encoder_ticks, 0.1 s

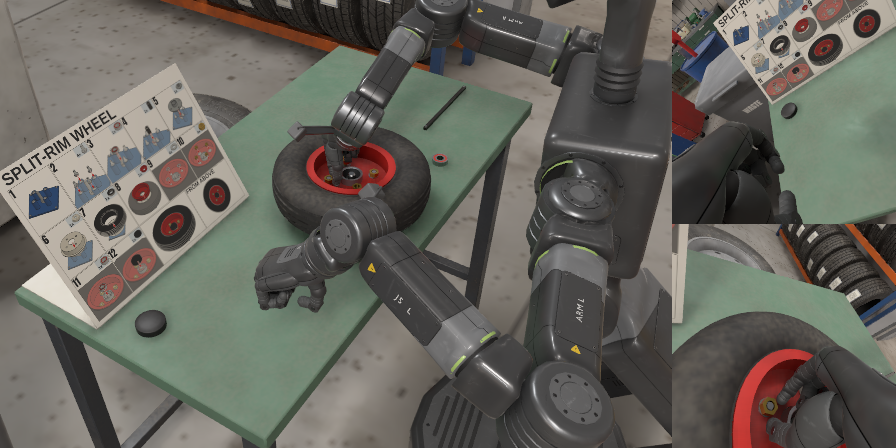R joints 106 1 -104 88 -103 105 -40, 477 10 82, 1 1 -100, 58 -82 0, 7, tips 15 31 124, 15 62 125, 6 44 74, -10 40 66, -21 39 60. L joints 101 100 -79 126 82 -71 28, 372 421 169, 1 0 -100, -100 0 -1, 9, tips 18 -30 106, 18 -65 108, 6 -43 74, -10 -40 66, -22 -39 59. Torso joints 248. Base. Camera 42 1039 940, 29 -69 -66, -92 -39 0
3251,2059,863,3055,881,3238,1588,7,15,31,124,15,62,125,6,44,74,-10,40,66,-21,39,60,3200,3181,1148,3478,2985,1235,2364,9,18,-30,106,18,-65,108,6,-43,74,-10,-40,66,-22,-39,59,248,0,0,2048

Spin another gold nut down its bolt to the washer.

3257,2064,849,3032,884,3219,1562,7,15,31,124,14,62,125,7,44,74,-10,40,66,-21,39,59,3199,3180,1147,3477,2984,1235,2364,10,18,-30,106,18,-64,108,6,-43,74,-10,-40,66,-22,-39,59,248,0,0,2048
